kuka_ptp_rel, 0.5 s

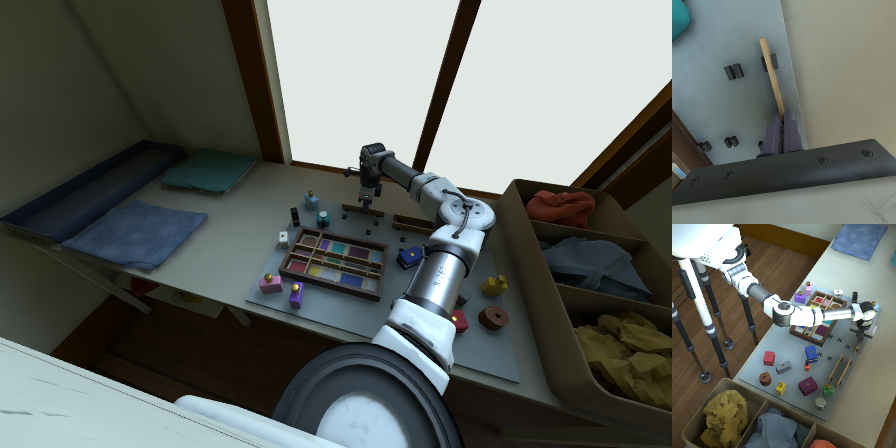R joints 27 91 -100 68 -85 81 -49, 871 72 38, 0 1 -100, 100 -2 0, 4. Torso joints 612. Base. Camera 247 21 622, 65 18 -74, 26 -97 0

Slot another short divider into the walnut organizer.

PTP_REL {A1 0.20, A2 1.10, A3 0.66, A4 0.39, A5 0.71, A6 0.99, A7 0.11}
GRIP(0.0)
